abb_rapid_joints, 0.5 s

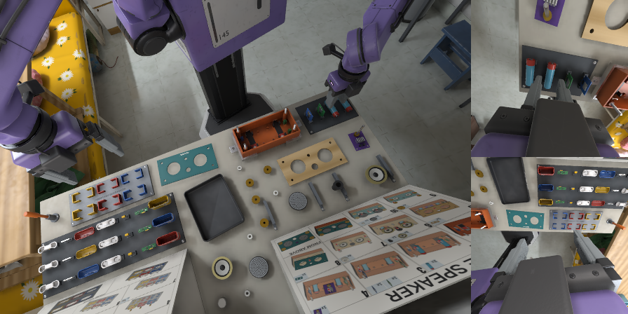R joints 161 -16 -59 110 52 -89 -38, 334 -483 286, 0 0 -100, 0 -100 0, 94. L joints 117 42 57 119 79 81 -147, 424 140 57, 0 0 -100, -21 -98 0, 32. Torso joints 636. Base. Camera 643 -291 685, -36 11 -93, 54 83 -11
T_ROB_R: MoveAbsJ [160.6,-16.1,-59.2,109.8,52.1,-89.4,-37.9], vmax, fine, tool0;
T_ROB_R: g_MoveTo 94.0;
T_ROB_L: MoveAbsJ [117.0,42.0,56.9,118.7,78.6,81.1,-147.0], vmax, fine, tool0;
T_ROB_L: g_MoveTo 31.7;
Set_torso [635.5];
Set_base [0.0,0.0,0.0];

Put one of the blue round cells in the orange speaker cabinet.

T_ROB_L: MoveAbsJ [113.0,40.6,54.9,118.1,75.1,76.8,-143.2], vmax, fine, tool0;
